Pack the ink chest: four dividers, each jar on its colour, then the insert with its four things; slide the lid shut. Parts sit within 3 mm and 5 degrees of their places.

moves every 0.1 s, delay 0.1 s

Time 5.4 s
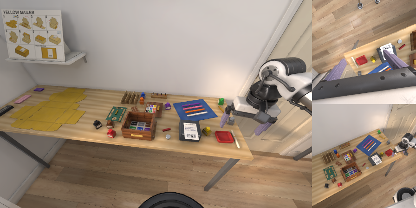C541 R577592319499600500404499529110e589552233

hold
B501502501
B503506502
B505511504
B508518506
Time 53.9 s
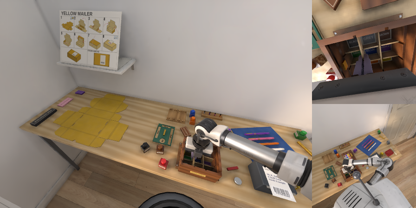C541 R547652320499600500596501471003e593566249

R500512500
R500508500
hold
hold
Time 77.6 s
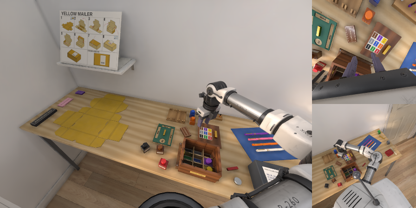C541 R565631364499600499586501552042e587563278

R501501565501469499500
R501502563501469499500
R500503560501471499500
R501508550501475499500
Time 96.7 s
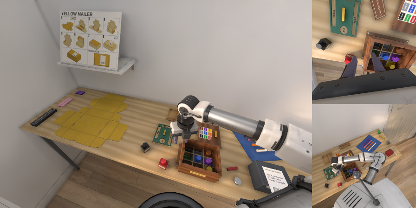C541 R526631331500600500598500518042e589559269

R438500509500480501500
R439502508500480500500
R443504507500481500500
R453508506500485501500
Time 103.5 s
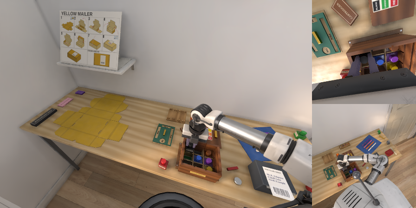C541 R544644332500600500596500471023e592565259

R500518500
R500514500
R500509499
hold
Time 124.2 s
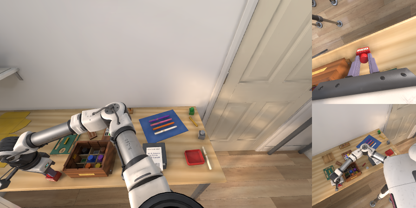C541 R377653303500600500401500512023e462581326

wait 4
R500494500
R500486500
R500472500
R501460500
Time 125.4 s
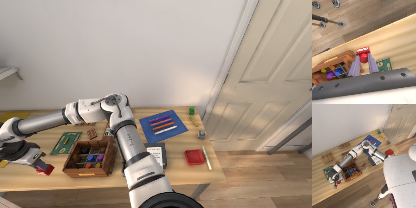C541 R379631303500600500401500512023e465570327

R545481511500493499500
R550494511500492500500
R545503510500493500500
R535508508500495499500
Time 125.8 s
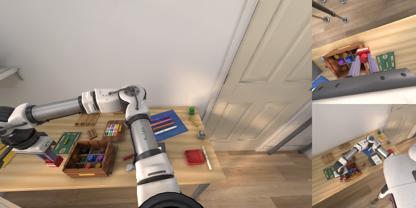C541 R395621307499600500400499502023e481565332

R522511505500497499500
R512512502
R505507501500499500500
R501503500
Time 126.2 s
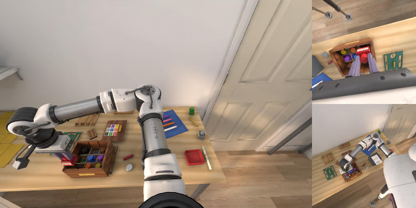C541 R406625309500600500400500497023e491567334

hold
hold
R500506501
R499513501
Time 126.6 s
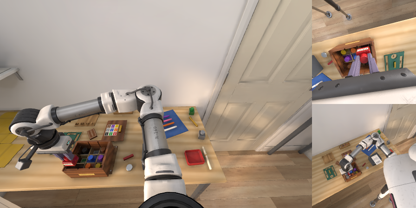C541 R406626309500600500400500497023e492568335

R499523501
R500530500
R501531500
R500528500
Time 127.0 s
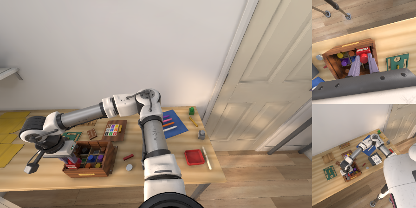C541 R406637309500600500400500497023e491573335

R500524500
R500522499
R500520500
R500518500
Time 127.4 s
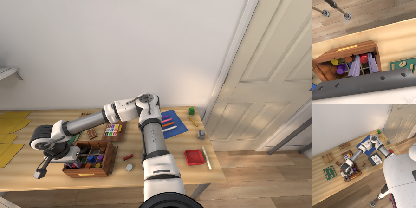C541 R406646309500600500400500497023e491577335

R500514500
R500509500
hold
hold
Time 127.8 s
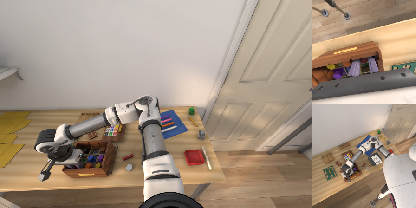C541 R406651309500600500400500497023e490580335

R500500500
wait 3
R500500500500500500510
R500500500500500500504
hold
hold
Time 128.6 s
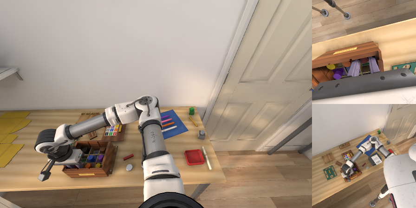C541 R406650309500600500400500497033e491579335

hold
hold
hold
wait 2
R500495500
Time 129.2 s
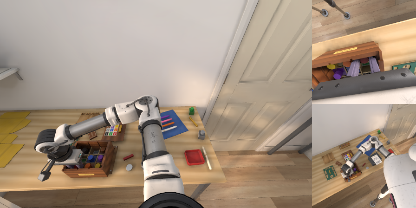C541 R406651309500600500400500497027e491579335

R500488500
R500475500
R501466500
R505464502500502500500
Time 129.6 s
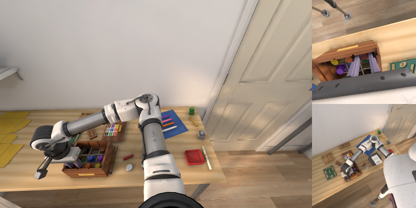C541 R406642309500600500400500497027e491575335

R514469505500505500515
R530478510500510500500
R546486514499515500500
R556493518499518500500
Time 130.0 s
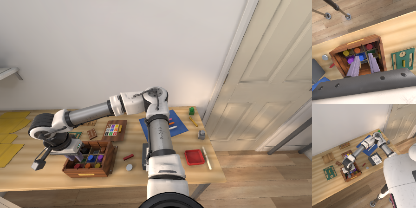C541 R417632313499600500400499510034e504569336

R561498519500519499500
R562500519500520499500
R562500519500520500500
R562500520499520500500e566504478
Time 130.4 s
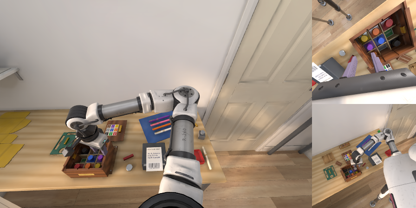C541 R442631320499600500407499537042e531568331

R563500520499520499500
R562501520500520499500
R562500520500519499500
R562500520500519500500
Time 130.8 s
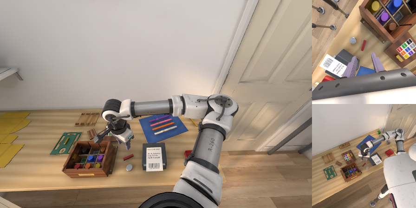C541 R465631327500600500419500559042e551569322

R563500520500520500500
R562500519500520499500
R562500519500520499500
R562500520500520499500
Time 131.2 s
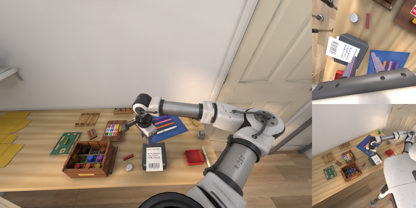C541 R490631335500600500439500579042e572569304

R563500520500520500500
R562500520500519500500
R562500520500519499500e518503466
R562500520500520499500e513504472
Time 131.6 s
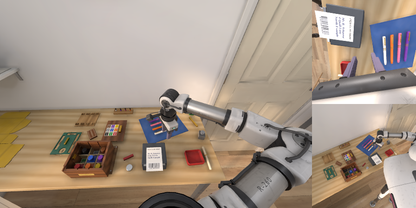C541 R519631344500600500466500594042e585569284

R562500519500520499500
R562500519500520500500
R562500519500520500500
R561501520500519499500
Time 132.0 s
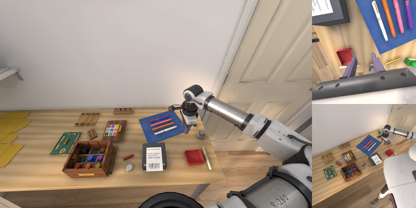C541 R541631351499600499491500600042e588570276

R558503519500518499500
R548508515501515499500
R537513511501512499500
R525518508500508499500
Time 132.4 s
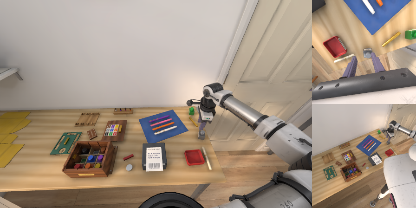C541 R563633357500600500514500599042e590571272

R517521506500506500500
R509520504
R505516502
R501509500
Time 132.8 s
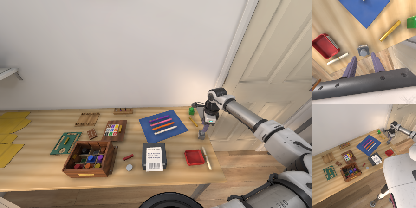C541 R570642359499600499522501598042e590576273

hold
hold
hold
R500506499500502500500
R501513498500503500500
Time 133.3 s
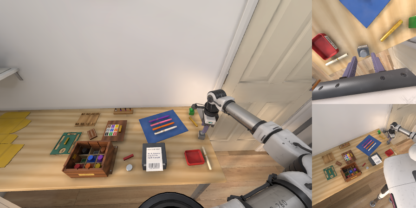C541 R570643359500600500522500598042e590576273

R501519498
R501521498500501500500
R500518499
R500512499
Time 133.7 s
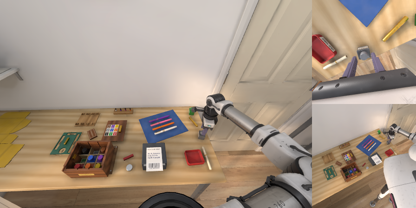C541 R570651359499600500525500597042e590580272

R500506500
hold
hold
hold
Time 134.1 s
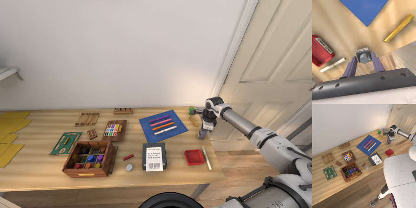C541 R570653359500600500525500597042e590581273

R500500500500500500460
R500500500500500500460
R500500500500500500460
hold
R500500500500500500465
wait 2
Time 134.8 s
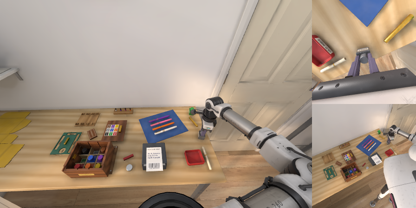C541 R570653359500600500525500597023e590581273

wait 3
R500494500
R500485500
R500470500
R499458500
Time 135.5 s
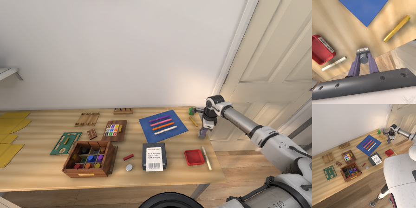C541 R570649359500600500525500597023e590580272

R494447500500499500500e499476499
R487445498500496500500e498476500
R474453495500491500500
R460465492500486500500
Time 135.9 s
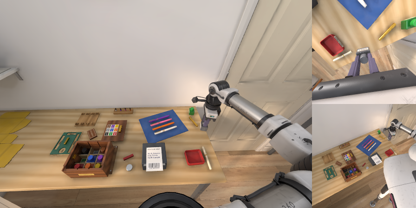C541 R565626358500600500519500598023e590568272

R446481490499481500500
R438492489499478500500
R435499488500477501500
R435500488500478501500
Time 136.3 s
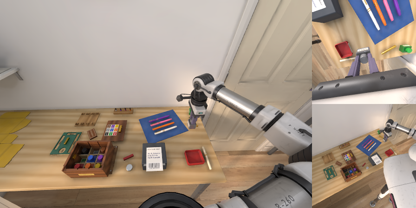C541 R541621353500600500490500599023e587565277

R435500487500478501500
R435500488500477500500
R435500488500477500500
R435500488500477500500
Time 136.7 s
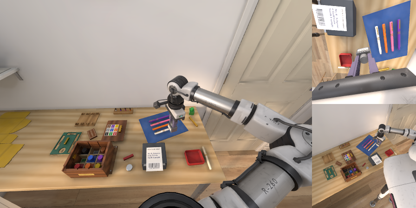C541 R514621349500600500458500591023e581564290

R435500487500478501500
R434500487500478501500
R434500487500477500500
R435500488500477500500
